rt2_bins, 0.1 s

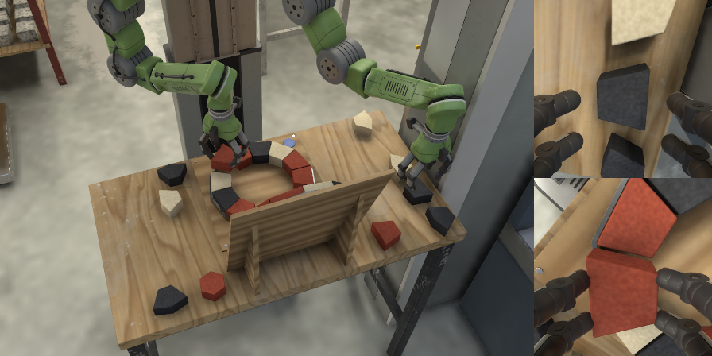R 252 -75 84, 0 0 -100, 70 71 0, 46, tips 18 -31 146, 18 32 146, -18 32 146, -18 -31 147. L 492 378 85, 0 0 -100, -15 99 0, 63, tips 18 40 146, 18 -40 146, -18 -40 146, -18 39 146. Base. Camera 1208 -290 1161, -60 21 -77, 33 94 0

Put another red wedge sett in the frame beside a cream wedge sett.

0 129 127 126 128 128 128 191 128 128 128 128 128 128 128 128 128 128 128 128 129 128 123 128 128 128 126 128 128 128 128 128 128 128 128 128 128 128 128 128 128 128
